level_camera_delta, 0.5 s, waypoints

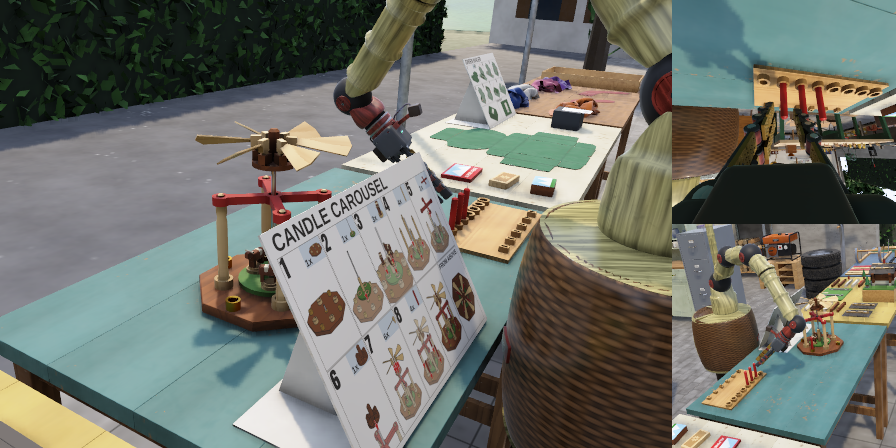R 243 394 1183, 72 67 -20, 27 0 96, 30. Base. Camera 500, 2 38 93, 100 -5 0

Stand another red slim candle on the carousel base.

R530528491500500500470 B500500500
